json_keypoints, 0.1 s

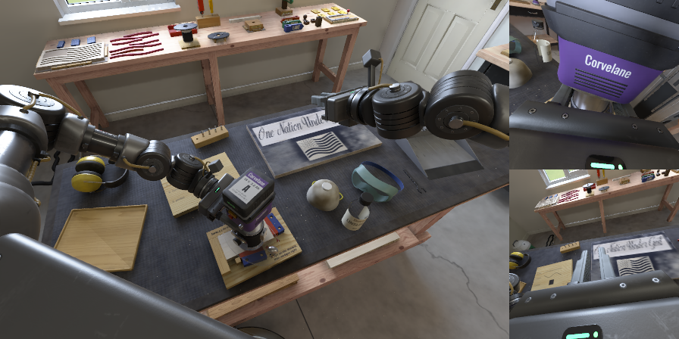R 655 50 332, 63 65 -42, 71 -70 0, 17. L 385 130 144, -20 -95 -25, -98 21 1, 61. Base. Head 20 50. Camera 124 27 669, 60 22 -77, 34 -94 0
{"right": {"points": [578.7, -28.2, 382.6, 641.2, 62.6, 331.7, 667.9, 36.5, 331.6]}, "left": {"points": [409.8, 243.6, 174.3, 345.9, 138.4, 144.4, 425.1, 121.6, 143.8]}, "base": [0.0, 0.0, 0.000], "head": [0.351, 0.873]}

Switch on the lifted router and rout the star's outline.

{"right": {"points": [577.5, -28.2, 383.4, 640.1, 62.6, 332.6, 666.8, 36.5, 332.4]}, "left": {"points": [407.4, 242.6, 176.2, 348.1, 136.5, 146.4, 417.7, 121.7, 145.6]}, "base": [0.2, 0.0, 0.000]}
